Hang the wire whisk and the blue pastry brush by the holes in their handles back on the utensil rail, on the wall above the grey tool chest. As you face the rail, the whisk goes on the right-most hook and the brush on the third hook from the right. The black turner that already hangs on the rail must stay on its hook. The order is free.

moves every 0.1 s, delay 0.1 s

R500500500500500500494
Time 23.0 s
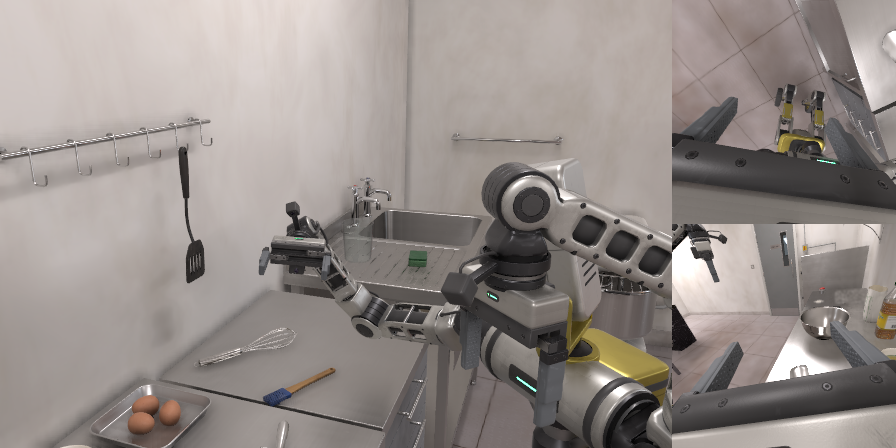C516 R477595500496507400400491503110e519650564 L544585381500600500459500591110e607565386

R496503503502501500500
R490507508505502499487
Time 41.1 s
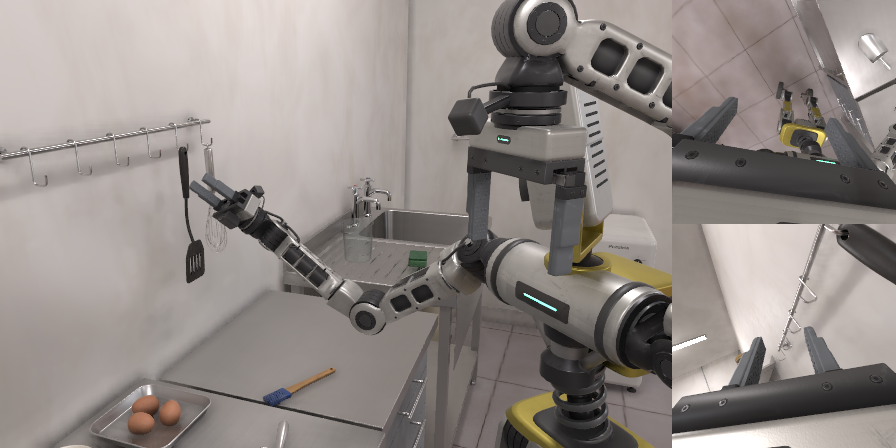C516 R422558542431434470432543560050e517635540 L544545381500600500459500591110e607525386

R478517449483481483500
R477520451483483481500
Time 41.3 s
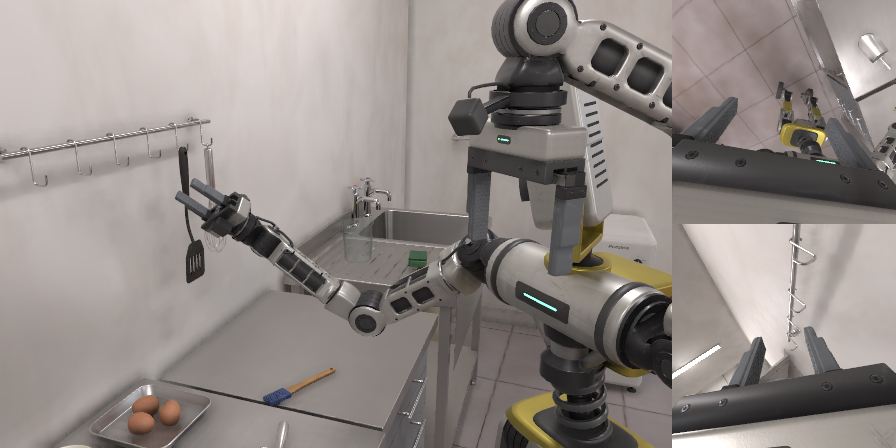C516 R418561530429437468430558543050e516635539 L544545381500600500459500591110e607525386

R478524456486487480500
R481526462488490481500
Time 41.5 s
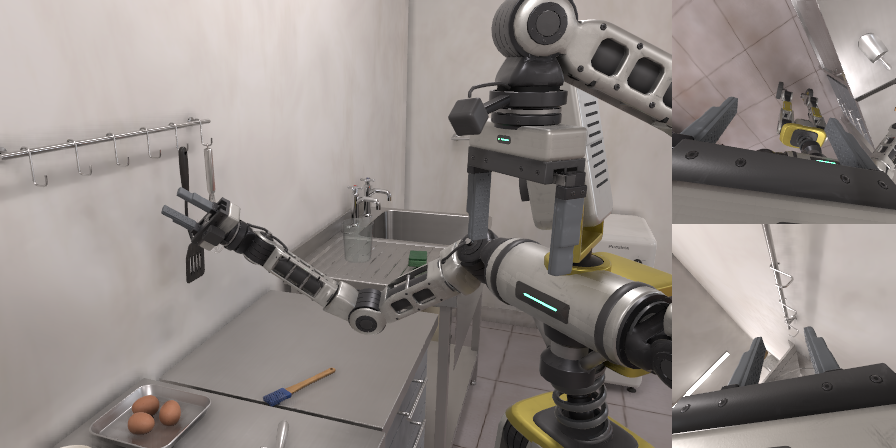C516 R413565519425443466435571526050e516634540 L544545381500600500459500591110e607525386

R484526467490492482500
R486525473492494483500
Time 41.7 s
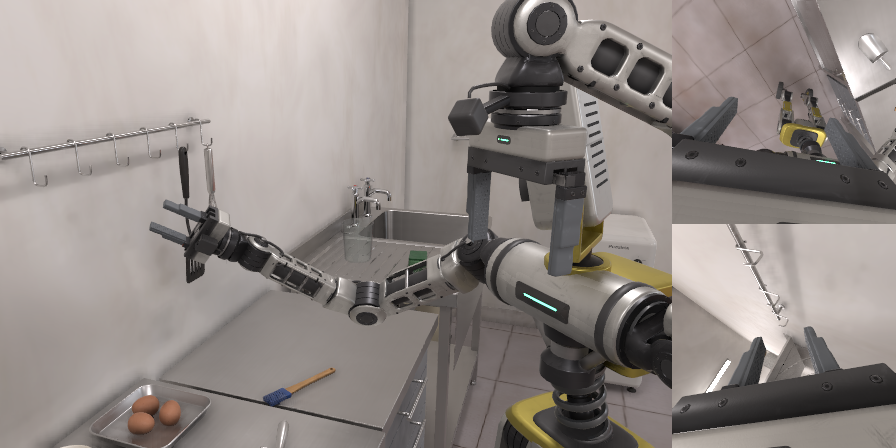C516 R409570511420451465444582515050e515630544 L544545381500600500459500591110e607525386

R488526479493495484500
R488528481494496484500
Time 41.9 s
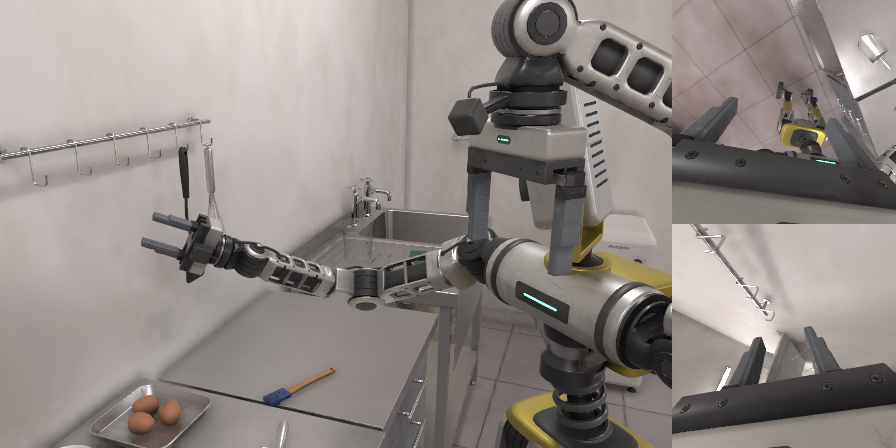C516 R406575504416459464454588507050e515623551 L544545381500600500459500591110e607525386

R488531478495497482500
R489535478495498480500
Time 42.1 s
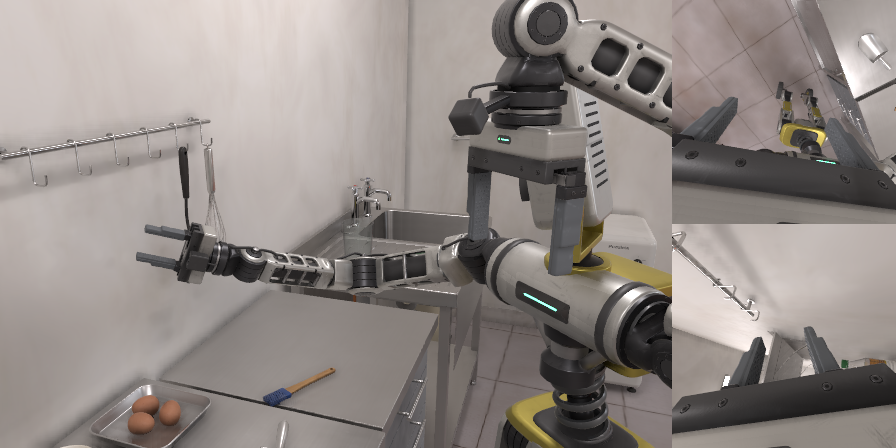C516 R404581500413467463464593501050e513617553 L544545381500600500459500591110e607525386

R490541478495499478500
R492549478496500475500
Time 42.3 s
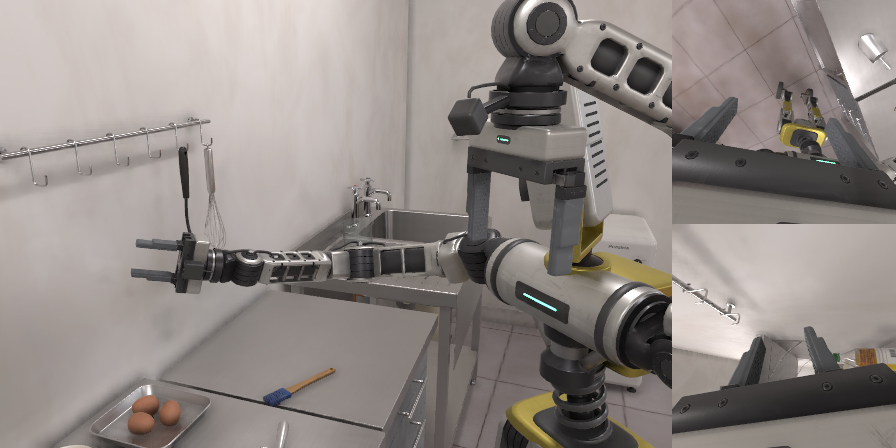C516 R402587495410478463478597497050e512610554 L544545381500600500459500591110e607525386

R494557479497501471500
R498561484498503469500
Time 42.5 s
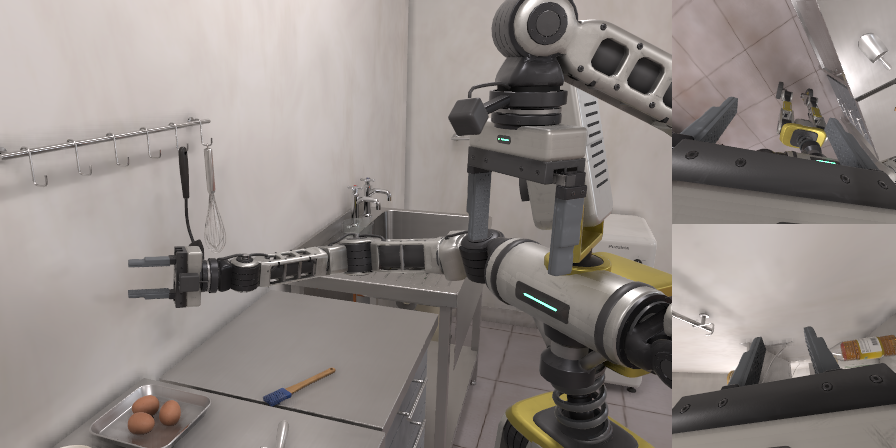C516 R400597491407493463495600494050e510604553 L544545381500600500459500591110e607525386

R503561491500505469500
R509561498501507469500
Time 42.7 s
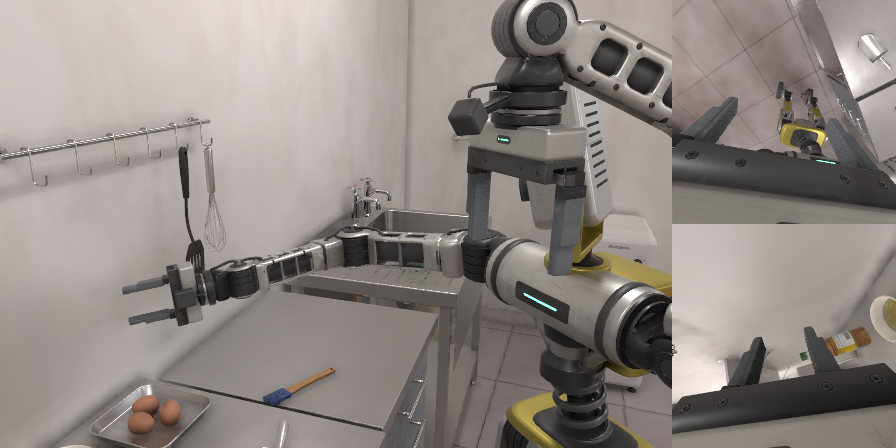C516 R399609487407513465517598493050e507598550 L544545381500600500459500591110e607525386

R514559504502509469500
R519556510504510470500
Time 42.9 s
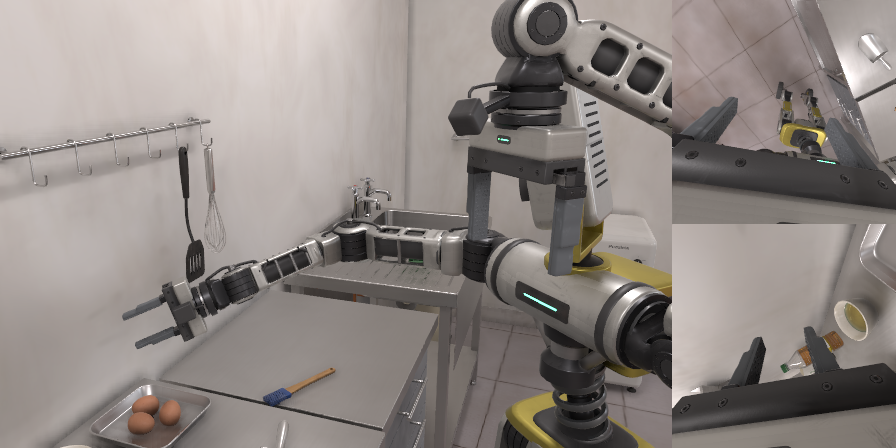C516 R400622487411534470537592492050e506594548 L544545381500600500459500591110e607525386

R523553515505511471500
R528549520506513472500e497497492
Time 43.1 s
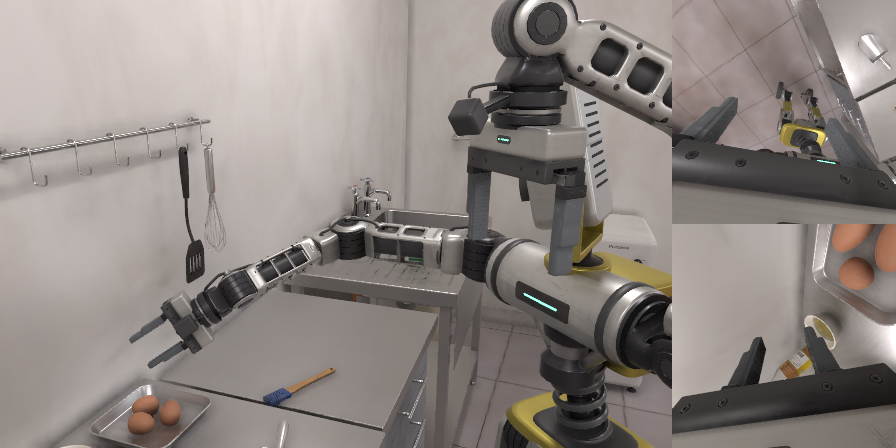C516 R404634489418553478556583492050e505592545 L544545381500600500459500591110e607525386

R532544525506514473500e498497494
R535537529507515474500
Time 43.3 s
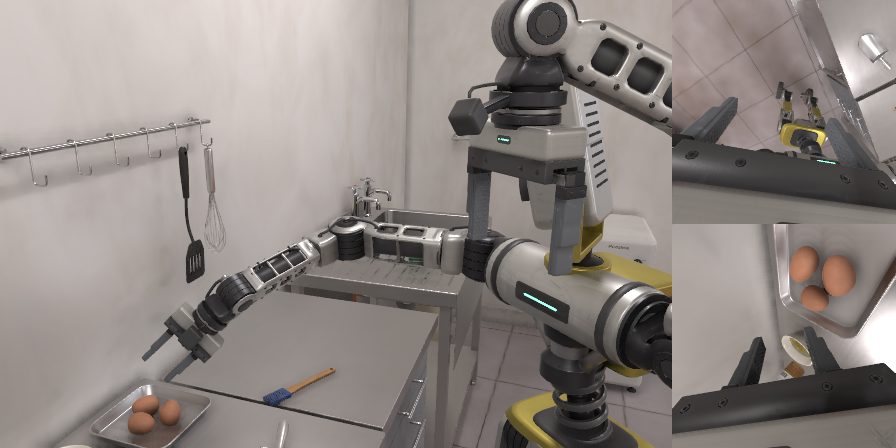C516 R410644493429570488571570490050e504592544 L544545381500600500459500591110e607525386

R538533532508516474500
R541527533509516475500
